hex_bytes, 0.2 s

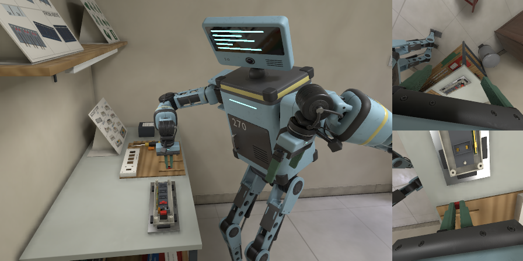R -125 631 1176, 3 100 9, -99 4 -12, 11. L 241 352 639, -17 97 19, -74 0 -67, 110. Base. Camera 715, 1 35 94, 100 -2 0

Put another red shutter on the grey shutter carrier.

A558617CB81C7EC801FFF800800800800800800000800800800
